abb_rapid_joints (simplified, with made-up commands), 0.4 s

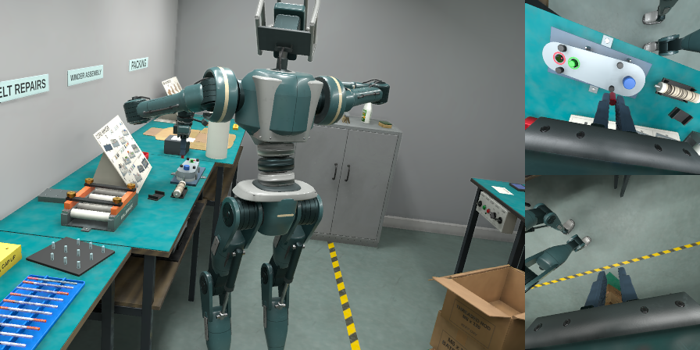R joints 114 76 -112 129 -85 88 -8, 339 -299 245, 0 0 -100, 87 -50 0, 22. L joints 62 45 -71 102 -110 92 -57, 450 203 121, 0 0 -100, -93 36 0, 12. Torso joints 457. Base. Camera -1367 730 644, 85 -43 -30, -42 -90 12
T_ROB_R: MoveAbsJ [113.9,75.5,-111.6,129.2,-84.6,87.6,-7.7], v10, fine, tool0;
T_ROB_R: g_MoveTo 21.9;
T_ROB_L: MoveAbsJ [61.5,44.8,-71.4,102.2,-109.6,92.1,-57.3], v10, fine, tool0;
T_ROB_L: g_MoveTo 12.0;
Set_torso [456.5];
Set_base [0.0,0.0,0.0];

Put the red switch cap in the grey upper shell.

T_ROB_L: MoveAbsJ [67.4,27.0,-73.2,78.9,-110.7,91.8,-66.7], v300, fine, tool0;
T_ROB_L: g_MoveTo 7.6;
Set_base [0.1,-0.1,0.0];
